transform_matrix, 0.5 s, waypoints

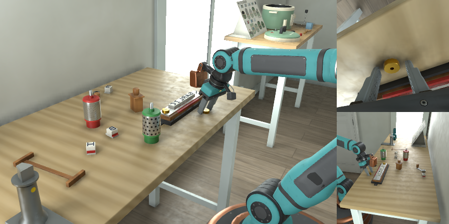R 378 -57 16, 35 -6 -93, 18 98 0, 45. Camera -145 943 518, 52 -74 -42, -82 -58 2
matrix: -0.918 0.177 0.354 0.378 0.166 0.984 -0.063 -0.057 -0.360 0.001 -0.933 0.016; gripper: 0.045

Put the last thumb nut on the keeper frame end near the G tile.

matrix: -0.921 0.160 0.354 0.382 0.148 0.987 -0.061 -0.060 -0.359 -0.004 -0.933 0.037; gripper: 0.020
